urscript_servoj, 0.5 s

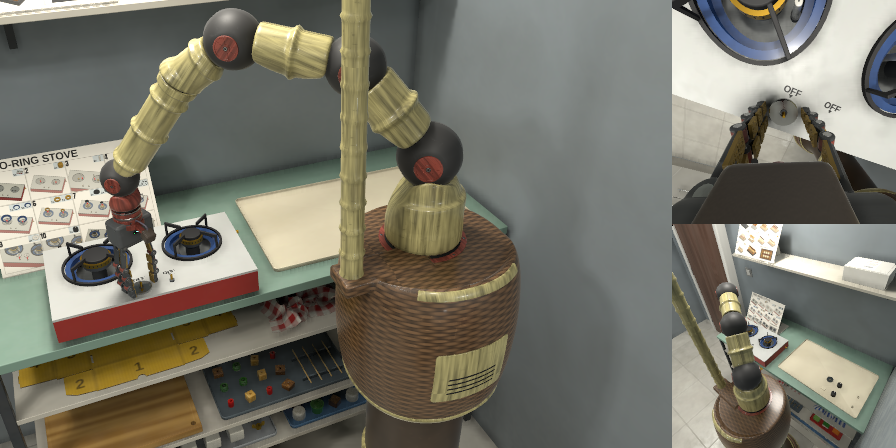R joints -58 41 29 74 0 36 33, 378 552 103, -1 -1 -100, 42 -91 0, 56. Torso joints 408. Base. Camera -943 639 1079, 76 -34 -55, -40 -92 1
servoj([-1.0071, 0.7152, 0.5068, 1.2935, 0.0030, 0.6270, 0.5746])
rq_move(147)
set_torso([0.408])
set_base([0.000, 0.000, 0.0000])

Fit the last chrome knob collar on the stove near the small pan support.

servoj([-0.9626, 0.5540, 0.5106, 1.4112, 0.0038, 0.6673, 0.5295])
rq_move(140)
set_base([0.000, 0.000, 0.0001])
